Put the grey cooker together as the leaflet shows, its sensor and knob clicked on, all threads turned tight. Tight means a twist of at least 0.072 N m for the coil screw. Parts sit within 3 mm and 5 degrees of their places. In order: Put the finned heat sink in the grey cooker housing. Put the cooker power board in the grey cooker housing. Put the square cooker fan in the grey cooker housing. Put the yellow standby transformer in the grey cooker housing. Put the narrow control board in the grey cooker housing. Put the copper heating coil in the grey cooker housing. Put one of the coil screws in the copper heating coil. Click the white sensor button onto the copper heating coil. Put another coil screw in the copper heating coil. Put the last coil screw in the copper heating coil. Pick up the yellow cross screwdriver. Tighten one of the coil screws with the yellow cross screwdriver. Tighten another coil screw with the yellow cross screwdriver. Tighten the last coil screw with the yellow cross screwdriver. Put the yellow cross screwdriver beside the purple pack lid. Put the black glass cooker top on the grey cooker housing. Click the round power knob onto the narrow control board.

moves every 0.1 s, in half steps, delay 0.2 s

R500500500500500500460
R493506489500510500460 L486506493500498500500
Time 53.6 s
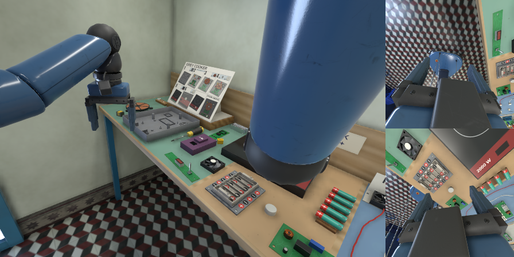C525 R567562372500600500599500513094e534528303 L448562373500600500599500513094e425524299

R480514475500528500460 L463514483500494500500
R467524458500544500500 L438524472500490500500
R456532443500558500500 L416532464500486500500
R452536437500566500460 L405538459500484500500
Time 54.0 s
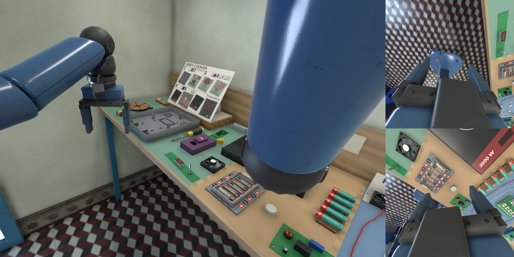C525 R562566365500600500599500487071e531531297 L438566369500600500598500518094e421527295

R450538434500568500468 L403540457500484500500
R452540437500566500500 L407540457500484500500
R454540439500566500500 L409538460500484502500
R458536443500562500500 L416536464500484502500
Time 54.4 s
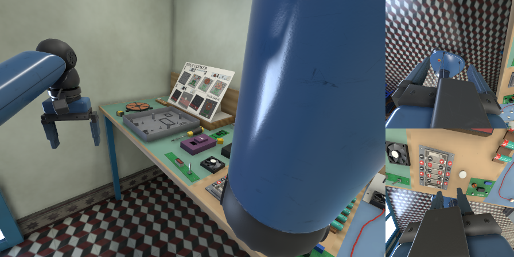C525 R552574353500600500584500446032e523536281 L420574361501600500596499529094e413532283

R461532449500556502500 L426532469500486502500
R467526458500546502500 L438526472500490502500
R474520466500536500500 L451518479500492500500
R485512479500524500500 L469512488500494500500
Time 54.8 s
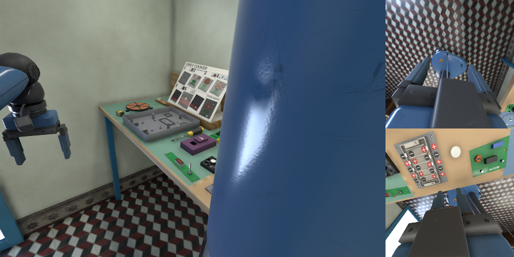C525 R544581341500600500554500416032e517536267 L403581353500600500592500539094e409534275

R495506492
hold
L502500500
hold
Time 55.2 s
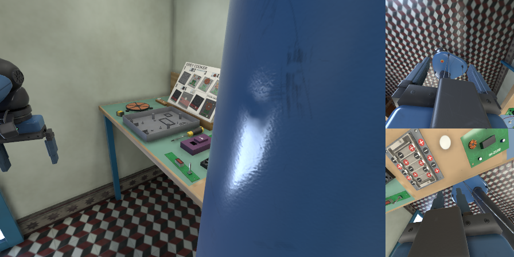C525 R542582339500600500545500411032e516536264 L399582352500600500591500541094e409535273

B501501499
B503502495
B507504489
B510506483
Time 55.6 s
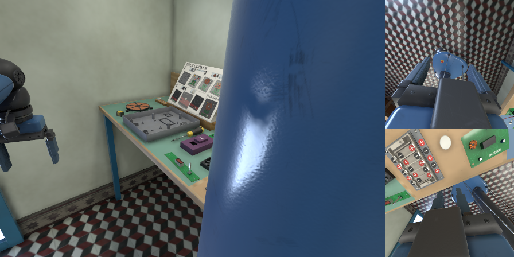C525 R542582338500600500545500411032e516536264 L399582352500600500591500540094e408535274

B514508478
B517509473
B520511468
B523513463
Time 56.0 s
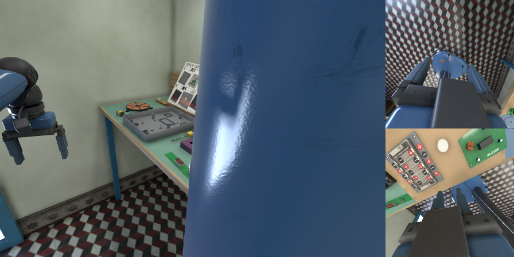C525 R544582339500600500538500407032e513536266 L404582364500600500594500533094e407535283

B526515458
B528515454
B531516451
B533518448
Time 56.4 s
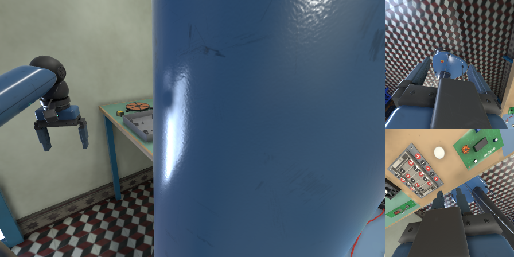C525 R548582339500600500527500404032e509536270 L411582380500600500597500522094e405535301

B535519444
B537519441
B539520439
B540521437
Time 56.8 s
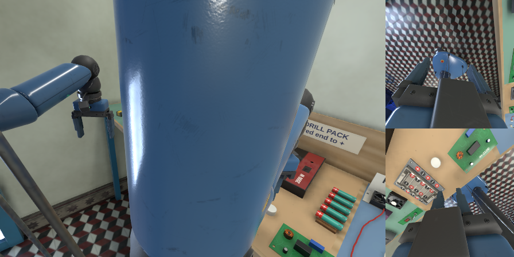C525 R554582338500600500510500401032e503536278 L426582402500600500600500505094e406535325

B541522435
B541522434
B542522434
B542521434
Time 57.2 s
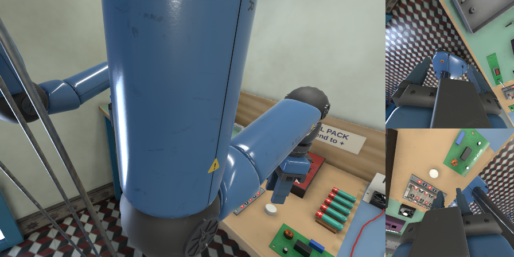C525 R560582336500600500490500400032e498536287 L447582424500600500599500486094e413535353

B542521434
B541521434
B540521435
B539521437
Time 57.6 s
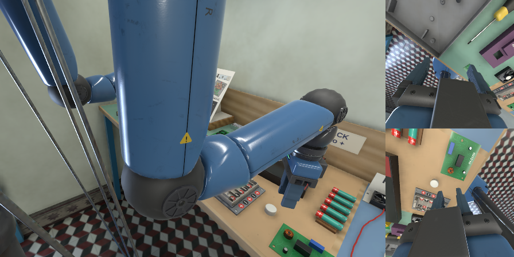C525 R566582333500600500470500405032e496536297 L473583442500600500594500466094e425535379

B538520440
B536519443
B534518446
B532518448
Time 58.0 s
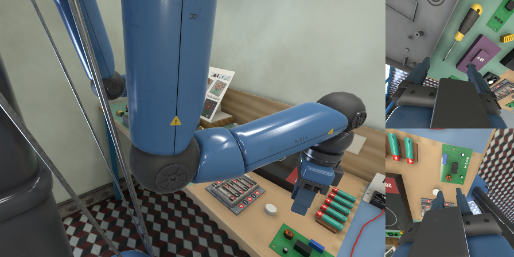C525 R571582329500600500453500412032e495536307 L500583453500600500586500449094e441535400

L500498498 B530516452
B527515456
B524513461
B521512465
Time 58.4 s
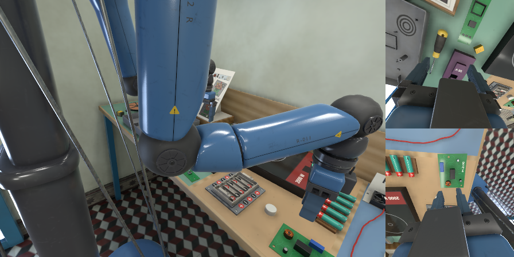C525 R574582325500600500440500420032e496536314 L522583459500600500577500437094e456535415

B519511470
B516509475
B512507481
B508505486
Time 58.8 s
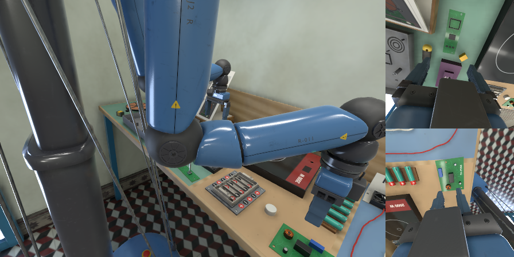C525 R576582323500600500433500426032e497536319 L537582460500600500571500430094e467535423

B505503491
hold
hold
hold
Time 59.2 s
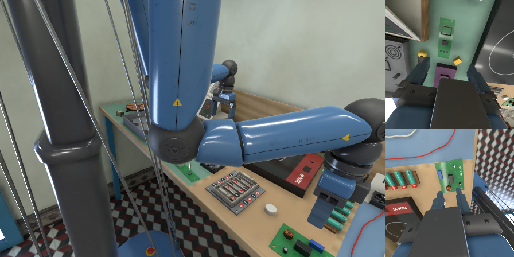C525 R577582322500600500431500428032e497536321 L542583461500600500569500428094e471535425

hold
hold
hold
R500524498 L519500517
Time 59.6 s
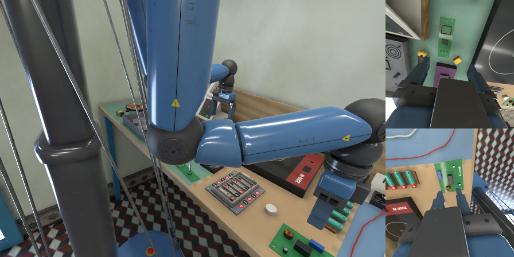C525 R576582321500600500431500428032e497536321 L541582460500600500569500428094e471535425

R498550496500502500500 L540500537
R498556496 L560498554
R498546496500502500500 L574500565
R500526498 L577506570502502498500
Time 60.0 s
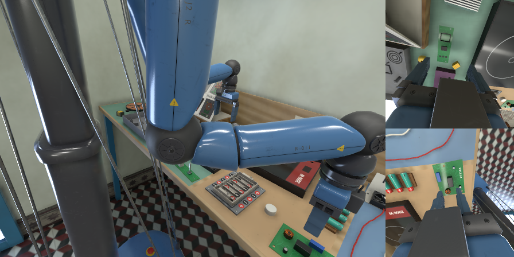C525 R576591321500600500430500428032e496536321 L549582467500600500569500428094e479532430

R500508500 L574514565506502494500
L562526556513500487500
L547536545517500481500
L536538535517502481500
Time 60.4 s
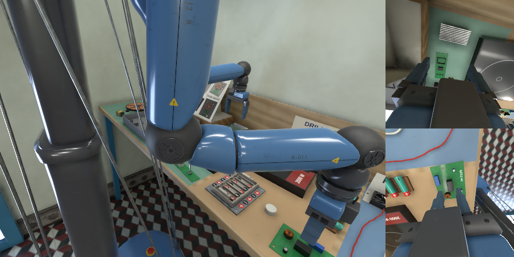C525 R576594321500600500430500429032e496536321 L567587483506600506569500427094e493525439

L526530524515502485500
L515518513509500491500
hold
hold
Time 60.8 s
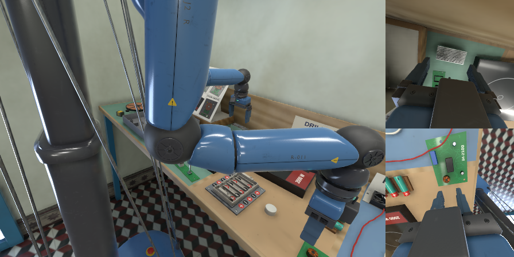C525 R576594320500600500430500429032e496536321 L571593487515598514568500427094e494524440

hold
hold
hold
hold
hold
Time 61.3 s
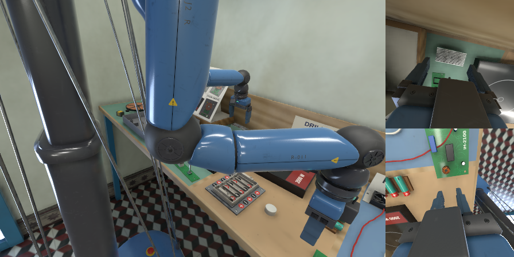C525 R576594320500600500430500429032e496536321 L571593487515598514568500427094e494524440

hold
R511502483 L502512500500502500500
R524502466500502500500 L504526500500504500500
R531502458500504500500 L506528500500504500500
R529504456 L508526501
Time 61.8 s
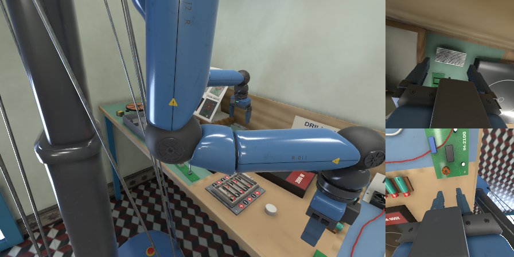C525 R578595318500600500430500429032e499536321 L572595487515598514567500426094e495524440

R529504454500502500500 L508532503
R529504456500504500500 L506538504
R527502462 L504534506
R522504469 L504526504
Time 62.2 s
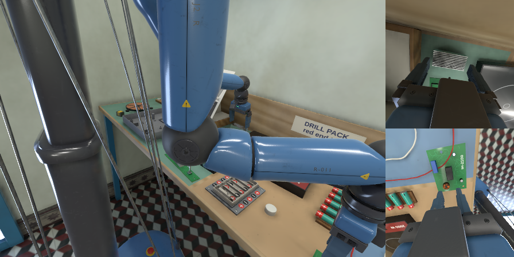C525 R585596307500600501428500431032e506536320 L574603488515598514566500425094e498521442

R511520483 L502512502
R502538494
R500544500
R500542500
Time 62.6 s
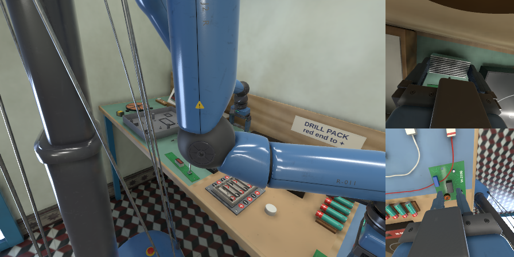C525 R588600303499600500427500431032e510536319 L574607489515598514566500425094e500520443

R500534500 L500500500500502500500
R500524500500502498480 L500500500500502500491
hold
R498502500500500500500
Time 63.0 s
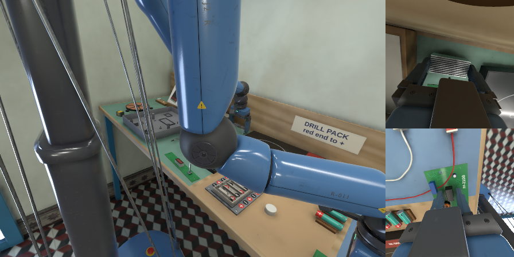C525 R588608303500600500427500431032e511536319 L574607489515598514566500425094e500520443

hold
hold
hold
hold
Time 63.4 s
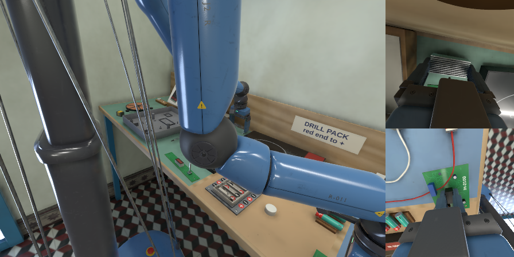C525 R588608303500600500427500432017e511536319 L574607489516598514566500425089e500520443

R500500500500500500494
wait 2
R500494500 L500494500
R500468500 L494472496496500506500
R498438500 L489446489491500509500
R496412504500502500500 L483420481489502515500
R487400509500504500500 L480408471485504517500
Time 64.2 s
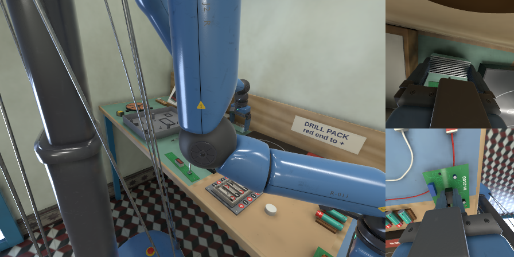C525 R588602303500600500427500432017e510536319 L573601488512599511566500425089e499521443

R470416524500506500500 L485418453487504515500
R451442541500508502500 L491442433491506511500
R430470559500510502500 L496468412493508508500
R415490572500510500500 L501488396496510504500
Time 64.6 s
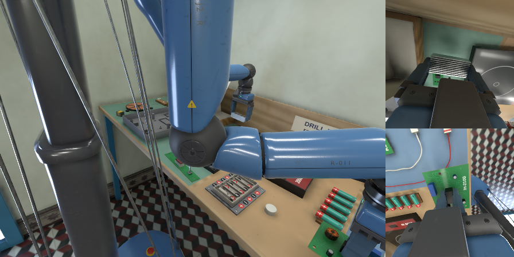C525 R580583310500600500423500436017e504537321 L570583475501600501562500422089e498522440

R406498578502512500500 L504496388500510502500
R406500580502512500500 L504498386500510500500
R406500580502512500500 L504498386498512500500
R406500578502512500500 L504500386498512500500
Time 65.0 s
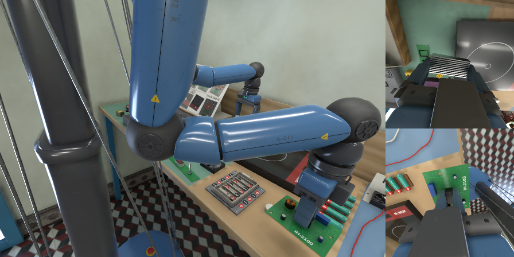C525 R560582327501600499418500443017e484534319 L570583451500600501556501417089e494526429

R408502578502512502500 L506500390500510500500
R413502576502510502500 L505500394500510500500
R419500569502510500500 L505498404500508500500
R428500561502510500500 L504498416498508500500
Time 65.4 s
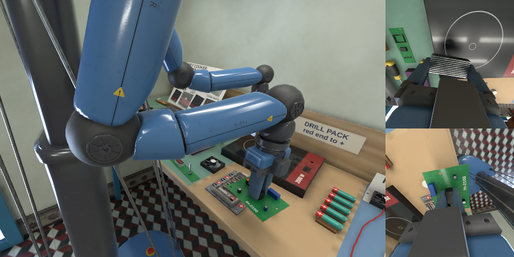C525 R541582343500600499414500450017e473530305 L572583427500600501549501413089e492528421

R440502550502508502500 L503500432498508500500
R453502541502506502500 L504500448
R472500524 L502498470500502500500
L501498490
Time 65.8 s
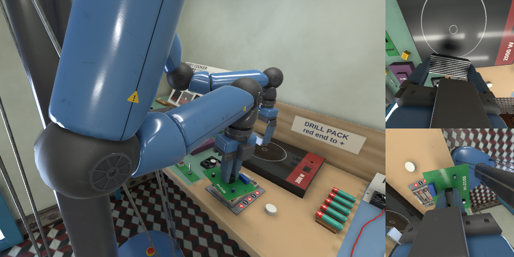C525 R530583353500600500411500454017e478528292 L572583414500600501546501411089e492528416

R498500502
hold
hold
hold
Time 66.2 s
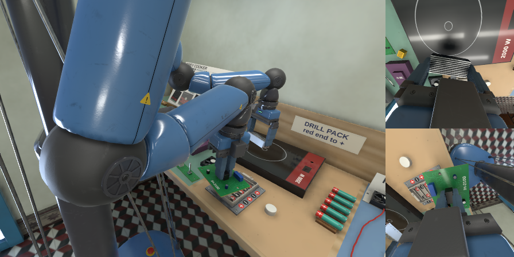C525 R529583354500600500411500455017e479528291 L572583413500600500545501411089e493528416

B499501500
B498504502
B496510504
B493516506
B490521507
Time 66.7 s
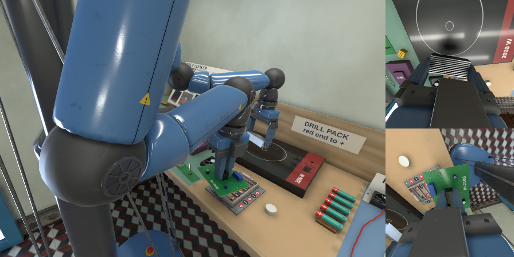C525 R528583355500600501411500454017e478528292 L571583414500600501546501411089e491528417

B488525509
B487530511
B485534513
B483538514
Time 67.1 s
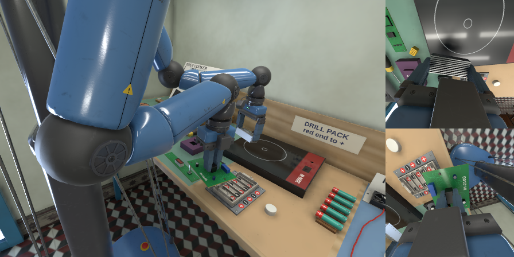C525 R518583365500600500412500452017e471528300 L559583425500600501548501412089e480528425

B481541516
B480544517
B479546517
B479547517
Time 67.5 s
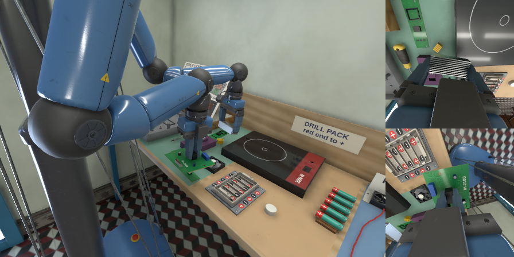C525 R500583382500600500415500447017e458528313 L538583444500600501553501415089e461528438

B478548518
B478548519
B478548518
B478547518
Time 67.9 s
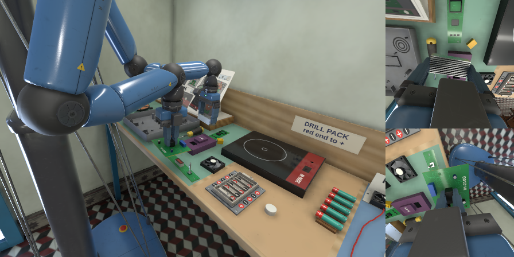C525 R483583396500600500418500443017e442528327 L518583461500600500557500418089e438528453

B479546517
B480543516
B481541515
B483538515
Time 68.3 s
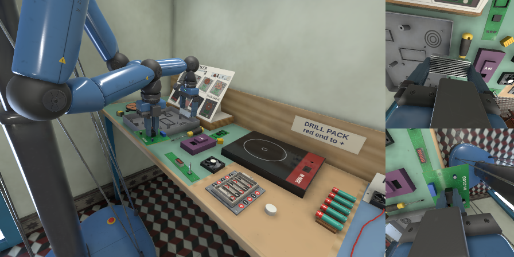C525 R463583411500600500421500439017e426528340 L495583477500600500561500421089e416528465

B485534513
B487530511
B489525509
B491521508
